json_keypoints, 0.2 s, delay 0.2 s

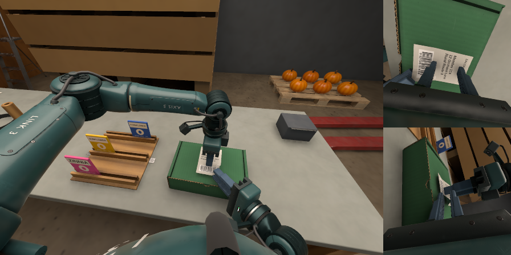R 362 -29 87, 76 64 -15, 20 -1 98, 14. L 436 -2 81, 3 0 -100, 100 -5 3, 46. Base. Head 9 41. Camera 111 13 490, 74 11 -66, 15 -99 0
{"right": {"points": [270.8, -105.1, 104.8, 358.2, -28.5, 70.5, 365.0, -28.8, 103.8]}, "left": {"points": [432.5, -2.4, 200.6, 469.2, -3.7, 81.6, 402.8, -0.4, 79.7]}, "base": [0.0, 0.0, 0.000], "head": [0.151, 0.720]}

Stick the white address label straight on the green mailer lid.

{"right": {"points": [252.9, -155.1, 136.7, 335.4, -74.1, 97.3, 344.7, -74.7, 141.8]}, "left": {"points": [432.9, -2.7, 197.1, 469.8, -3.5, 78.2, 403.4, -0.4, 76.1]}, "base": [-0.1, -0.2, 0.000], "head": [0.150, 0.718]}
